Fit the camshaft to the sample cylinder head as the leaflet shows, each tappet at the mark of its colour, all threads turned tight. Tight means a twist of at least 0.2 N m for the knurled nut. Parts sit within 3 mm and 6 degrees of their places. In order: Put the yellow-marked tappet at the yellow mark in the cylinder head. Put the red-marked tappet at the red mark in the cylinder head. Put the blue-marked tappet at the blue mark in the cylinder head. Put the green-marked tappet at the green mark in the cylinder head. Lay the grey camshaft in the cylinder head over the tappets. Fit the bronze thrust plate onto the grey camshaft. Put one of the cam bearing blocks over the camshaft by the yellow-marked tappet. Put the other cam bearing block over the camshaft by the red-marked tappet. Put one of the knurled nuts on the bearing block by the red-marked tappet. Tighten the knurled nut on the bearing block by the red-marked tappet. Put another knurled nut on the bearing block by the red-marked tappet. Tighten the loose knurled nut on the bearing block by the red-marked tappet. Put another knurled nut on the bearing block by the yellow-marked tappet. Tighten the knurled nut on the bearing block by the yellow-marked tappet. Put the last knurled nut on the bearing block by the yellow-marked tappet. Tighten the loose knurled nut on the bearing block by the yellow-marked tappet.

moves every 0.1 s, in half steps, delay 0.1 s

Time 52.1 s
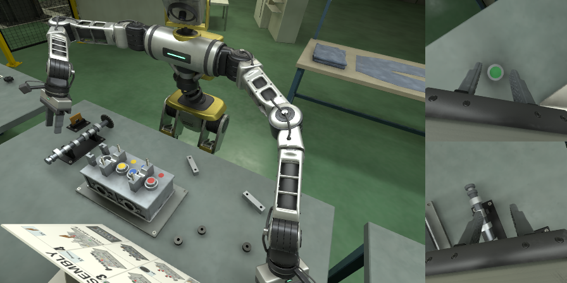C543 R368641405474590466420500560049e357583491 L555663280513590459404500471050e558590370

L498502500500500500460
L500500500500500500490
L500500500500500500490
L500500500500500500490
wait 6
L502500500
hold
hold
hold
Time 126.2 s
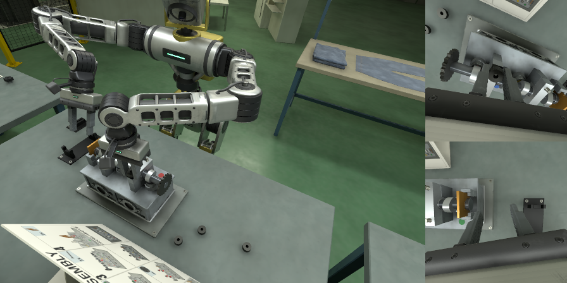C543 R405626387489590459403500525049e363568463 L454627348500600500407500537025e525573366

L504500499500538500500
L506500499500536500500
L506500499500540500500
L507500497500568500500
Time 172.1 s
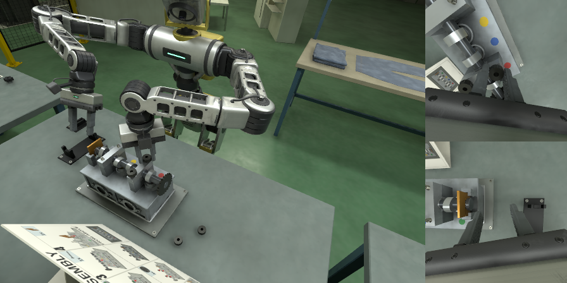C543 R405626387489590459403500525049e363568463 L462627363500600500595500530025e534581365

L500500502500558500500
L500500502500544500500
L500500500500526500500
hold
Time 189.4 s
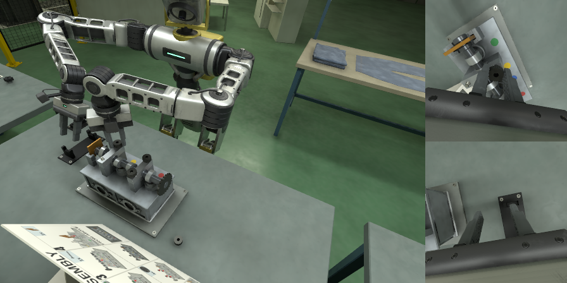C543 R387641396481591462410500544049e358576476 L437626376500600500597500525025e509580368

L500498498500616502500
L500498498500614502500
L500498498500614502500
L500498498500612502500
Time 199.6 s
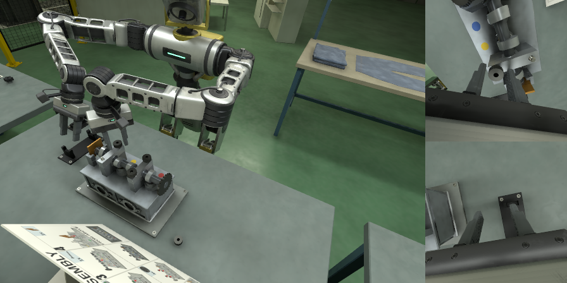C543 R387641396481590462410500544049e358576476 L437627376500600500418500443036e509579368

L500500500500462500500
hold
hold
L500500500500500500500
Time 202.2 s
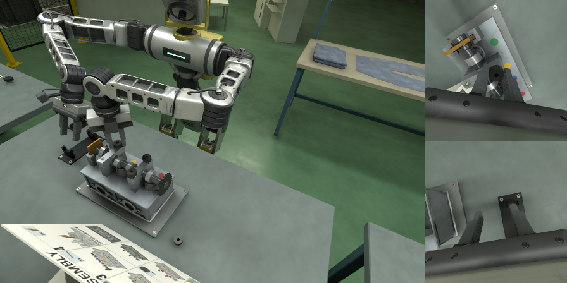C543 R387641396481590462410500544049e358576476 L437627376500600500597500525025e508580369

L500500498500614500500
L500500498500616500500
L500500498500616500500
L500500498500612502500
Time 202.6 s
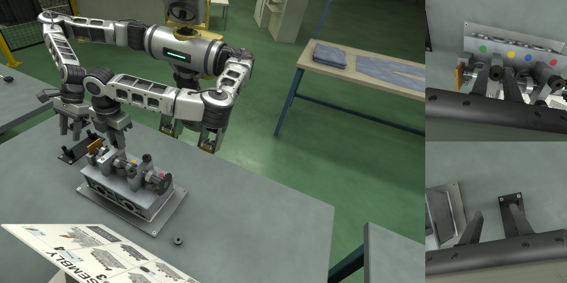C543 R387641396481590462410500544049e358576476 L437627376500600500581500441025e508581369

L500500498500592502500
L500500500500568500511
L500500500500538500500
hold
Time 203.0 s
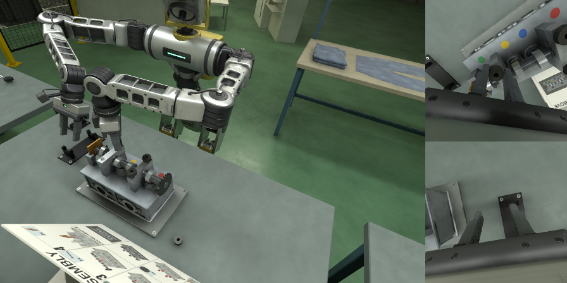C543 R387641396481590462410500544049e358576476 L437627376500600499524499403036e509581368

L500500500
L500500500500494500500
L500500500500458500500
L500500500500420500500
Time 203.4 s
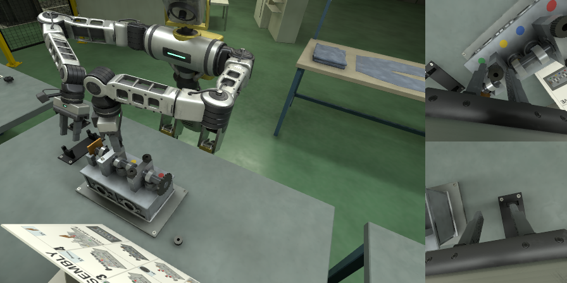C543 R387641396481590462410500544049e358576476 L437627376500600499520499402036e509581368

L500500500500398500500
L500500500500388498500
L500500500502386499500
L500500500500386500500
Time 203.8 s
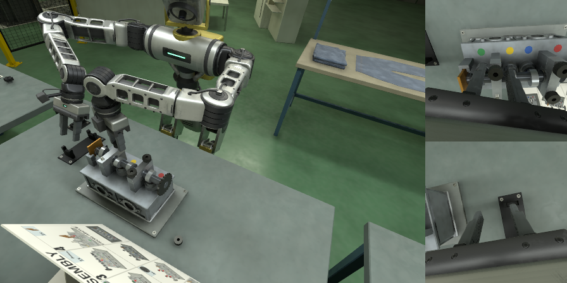C543 R387641396481590462410500544049e358576476 L437627376501600500580499440036e508581369

L500500500500386500500
L500500500500386500500
L500500500500384500500
L500500500500384500500
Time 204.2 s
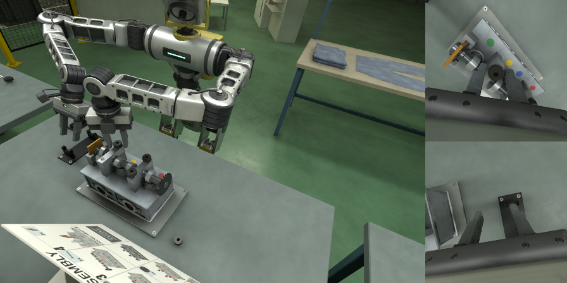C543 R387641396481590462410500544049e358576476 L437627376500600500597500523036e509581368

L500500500500386498500
L500500500500386498500
L500500502500384500500
L500500500500384500500
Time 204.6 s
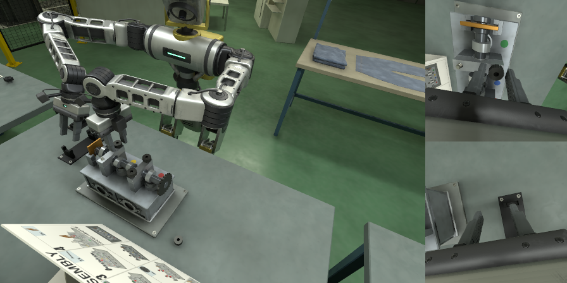C543 R387641396481590462410500544049e358576476 L437627376500600501544499590036e509581368

L500500500500386500500
L498500500500386498500
L498500500500386498500
L500500500500386500500
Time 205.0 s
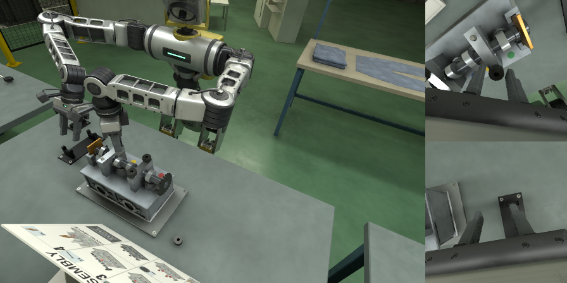C543 R387641396481590462410500544049e358576476 L437627376500600500459499591036e509580368

L500500500498384500500
L500500500500384498500
L500500500500386498500
L500500500500386500500e500492500
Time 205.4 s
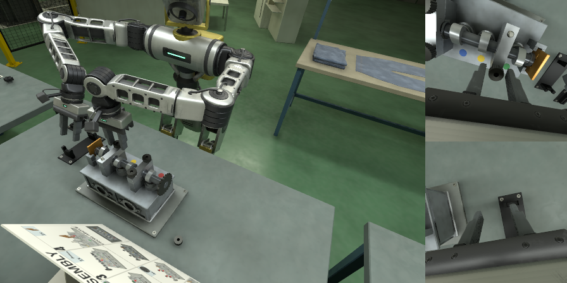C543 R387641396481590462410500544049e358576476 L437627376500600500403500526036e509580368

L500500500500386500500
L502500500500388498500
L500500500500406498500
L500500500500432500464
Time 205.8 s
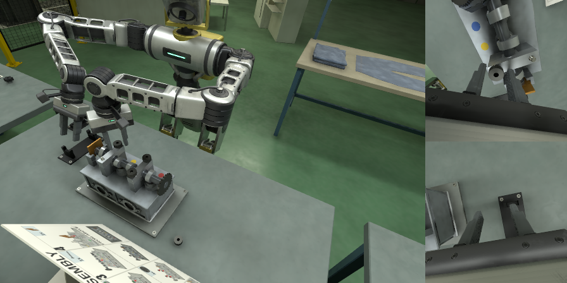C543 R387641396481590462410500544049e358576476 L437627376500600500418500443036e509579368

L500500500500462500500
hold
hold
hold
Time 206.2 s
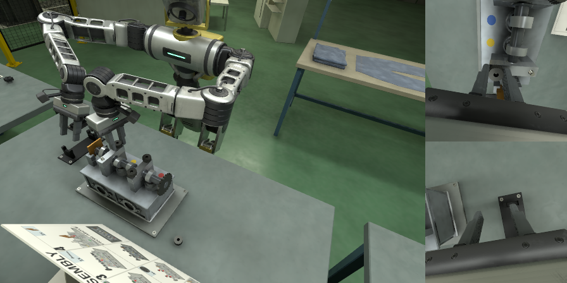C543 R387641396481590462410500544049e358576476 L437627376500600500441500419025e509579368

hold
L500500500500540500500
L500500500500582500500
L500500500500600500500
L500500500500608500500
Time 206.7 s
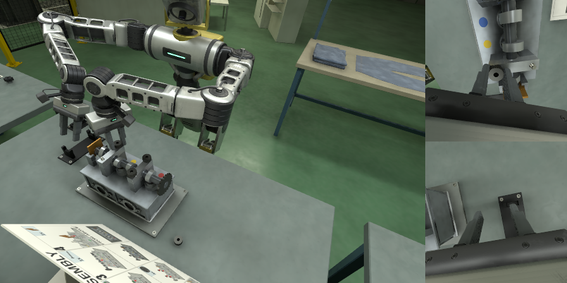C543 R387641396481590462410500544049e358576476 L437627376500600500419500441025e509579368

L500500500500612500500
L500500500500612502500
L500500500501610502500
L500500500502610500500
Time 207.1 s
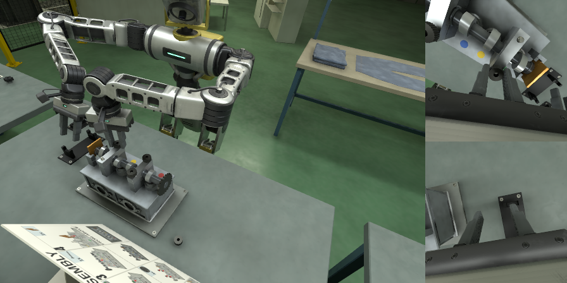C543 R387641396481590462410500544049e358576476 L437627376500600500402500521025e509579368

L500500500500612502500
L500500500500612502500
L500500500500612500500
L500500500500612500500
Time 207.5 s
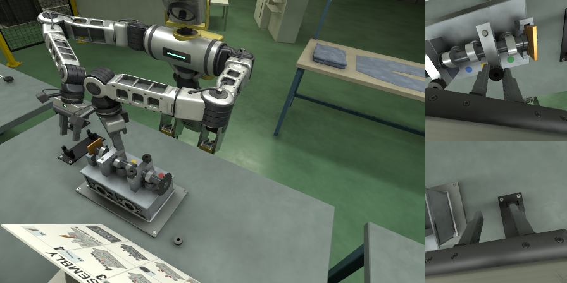C543 R387641396481590462410500544049e358576476 L437627376500600500451500587025e509580368

L500500500502612500500
L500500500502612500500
L500500500501610502500
L500500500501610502500
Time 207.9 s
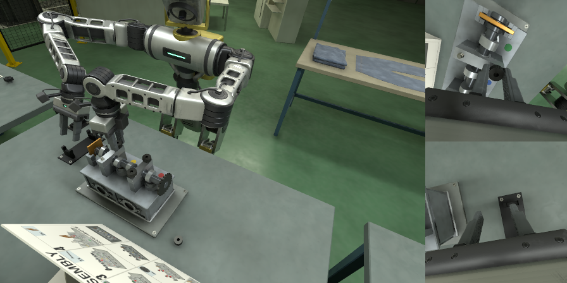C543 R387641396481590462410500544049e358576476 L437627376500600500534500594025e508580369

L500500500500612500500
L500500500500612500500
L500500500500612500500
L500500500500612502500
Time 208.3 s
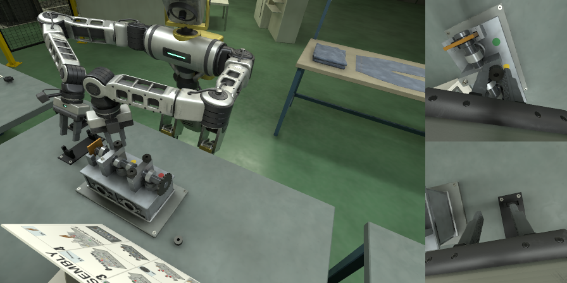C543 R387641396481590462410500544049e358576476 L437627376500600500593500536025e508580369

L500500500500612502500
L500500500500612502500
L500500500500612500500
L500500500500610500500
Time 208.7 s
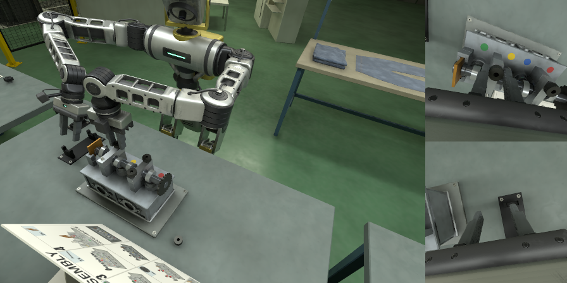C543 R387641396481590462410500544049e358576476 L437627376500600500589500454025e509581368

L502500500500592500500
L502500500500570500500
L500500500500538500500
L500500500500512500500
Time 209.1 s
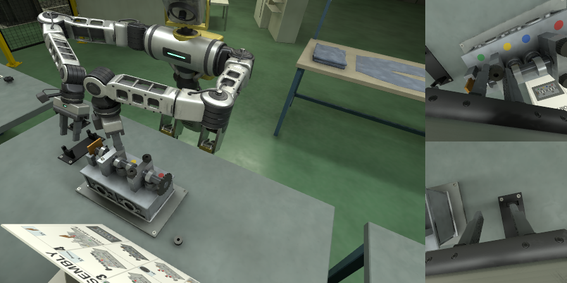C543 R387641396481590462410500544049e358576476 L437627376500600500540500408025e509581368

L500500500
hold
L500500500500502500512
hold
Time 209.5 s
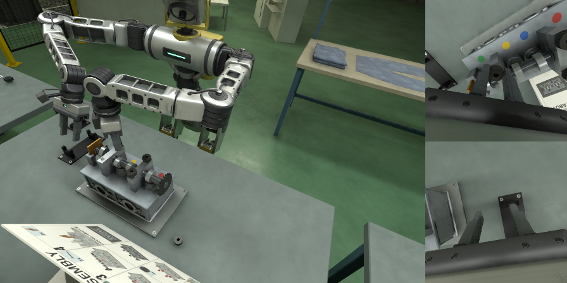C543 R387641396481590462410500544049e358576476 L437627376500600500535500406024e508581368

hold
hold
L500500500500494500500
L500500500500466500500
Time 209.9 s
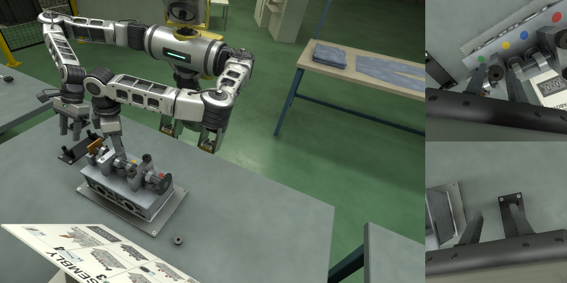C543 R387641396481590462410500544049e358576476 L437627376500600500535500406036e508581368

L500500500500434500500
L500500500500414500500
L500500500500406500500
L500500500500404500500
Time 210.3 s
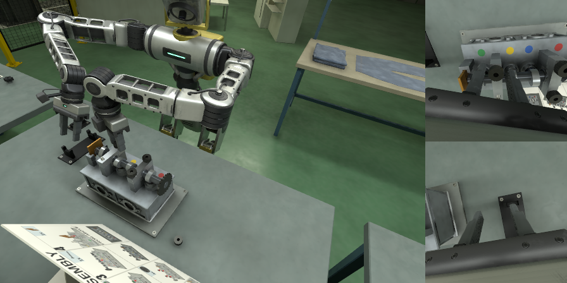C543 R387641396481590462410500544049e358576476 L437627376500600500577500437036e508581368

L500500500500404500500
L500500500500404500500
L500500500500404500500
L500500500500404500500
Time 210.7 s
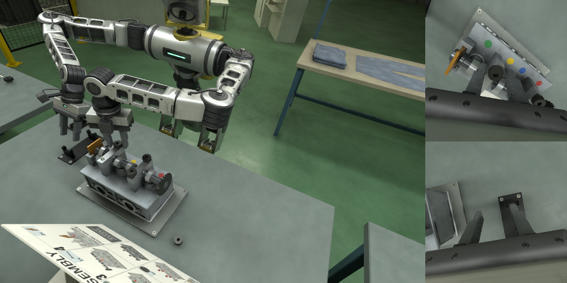C543 R387641396481590462410500544049e358576476 L437627376500600500600500505036e509581368

L500500500500406498500
L500500500500422500500
L500500500500442500464
L500500498500468500500
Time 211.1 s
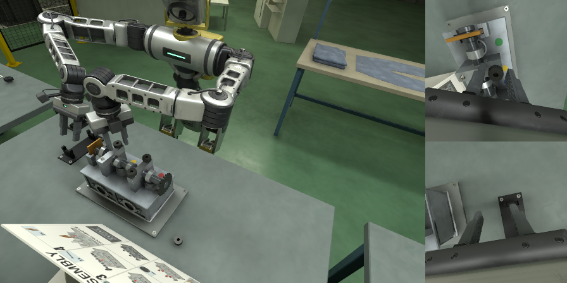C543 R387641396481590462410500544049e358576476 L437627376500600500577500564036e509581368

hold
hold
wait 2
L500500500500540500500
L500500500500580500500
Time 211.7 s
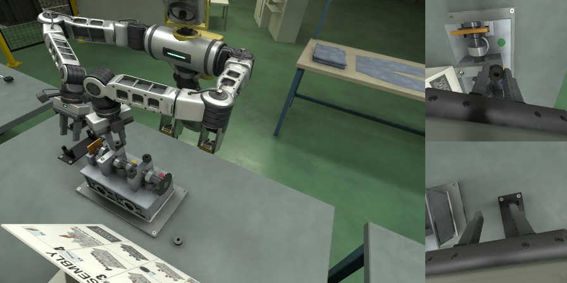C543 R387641396481590462410500544049e358576476 L437627376500600500571500571025e509581368

L500500502502600500500
L500500502502600500500
L500500500500572500500
L500500500500540500500
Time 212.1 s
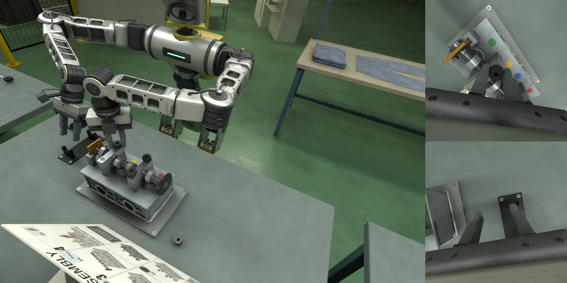C543 R387641396481590462410500544049e358576476 L437627376500600500599500511026e509581368

L500500500500524500500
L500500500500520500500
L500500500500520500500
L502500500500520500500
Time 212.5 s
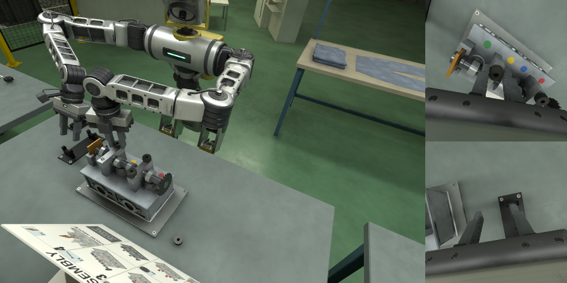C543 R387641396481590462410500544049e358576476 L437627376500600500599500488025e508581369

hold
L500500500500506500500
hold
hold
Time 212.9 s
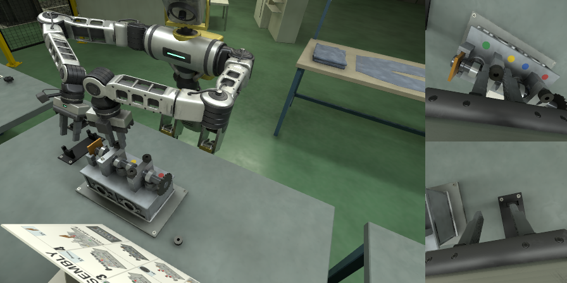C543 R387641396481590462410500544049e358576476 L437627376500600500598500479025e508581368

L502500500500502500512
hold
L500500500
hold
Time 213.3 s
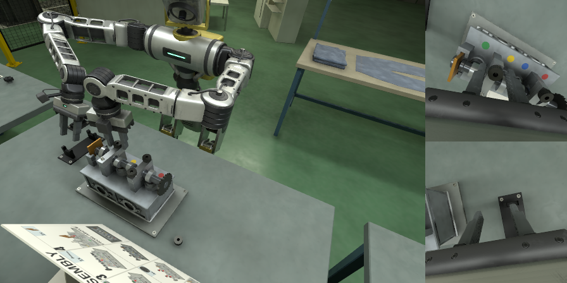C543 R387641396481590462410500544049e358576476 L437627376500600500598500479037e509581368

L500500500500494500500
L500500500500466500500
L500500500500434500500
L500500500500414500500
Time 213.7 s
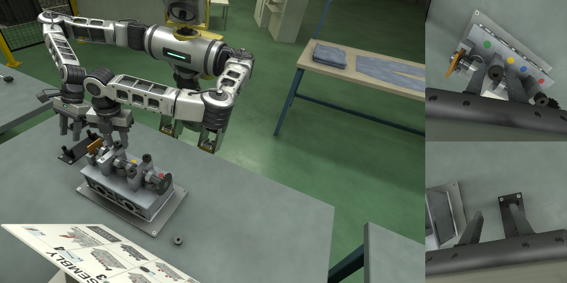C543 R387641396481590462410500544049e358576476 L437627376500600500600500497037e509581368

L500500500500406500500
L500500500500404498500
L500500500500404498500
L500500500500404500500
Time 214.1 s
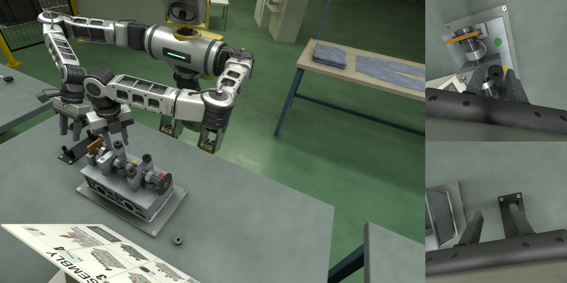C543 R387641396481590462410500544049e358576476 L437627376500600501578499563037e509581368

L500500500500404500500
L500500500500404500500
L498500500500406498500
L500500500500422498500
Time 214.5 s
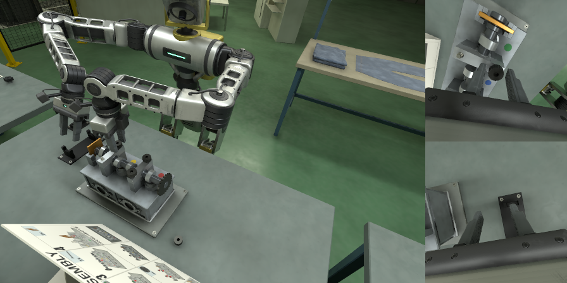C543 R387641396481590462410500544049e358576476 L437627376500600500515500599037e509581368

L500500500500442500464
L500500500498468500500
hold
hold
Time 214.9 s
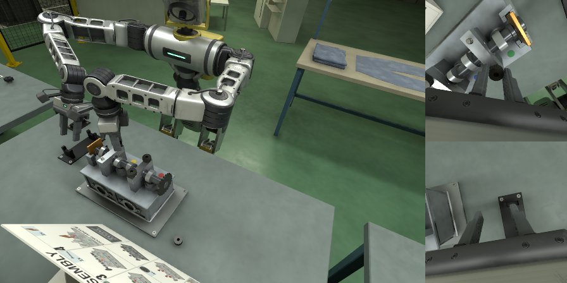C543 R387641396481590462410500544049e358576476 L437627376500600500479500598025e509580368

hold
hold
L500500500502540500500
L500500500502580500500
L500500500500600502500
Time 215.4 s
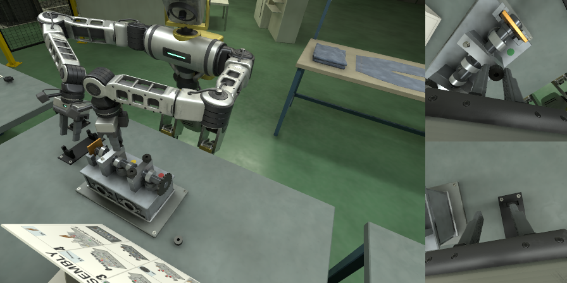C543 R387641396481590462410500544049e358576476 L437627376500600500499500600025e509580368

L500500500500600502500
L500500500500500500500
hold
hold
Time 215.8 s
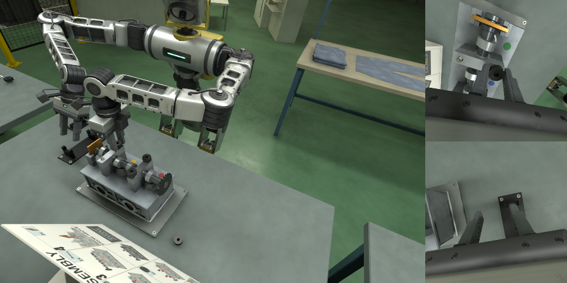C543 R387641396481590462410500544049e358576476 L437627376500600500528500596025e509581368

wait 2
L500500500500504500500
L500500500500524500500
L500500500500550500500
L500500500500566500500
